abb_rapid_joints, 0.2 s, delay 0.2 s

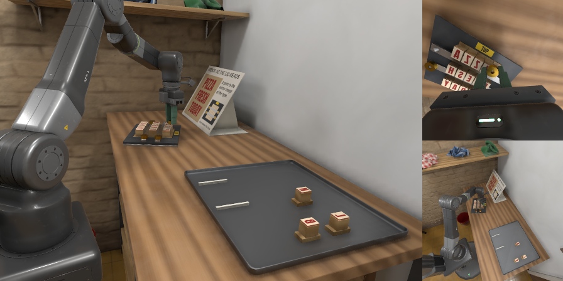R joints -43 46 62 0 72 -145, 547 357 79, 0 -1 -100, 13 -99 1, 25. Torso joints 444. Base. Camera 78 -677 365, 51 80 -31, 85 -52 5
MoveAbsJ [-42.6,45.6,62.2,-0.4,72.5,-144.7], vmax, fine, tool0;
g_MoveTo 25.4;
Set_torso [443.7];
Set_base [0.0,0.0,0.0];

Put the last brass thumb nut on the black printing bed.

MoveAbsJ [-47.5,56.1,42.2,-0.3,81.4,-164.4], vmax, fine, tool0;
g_MoveTo 0.1;
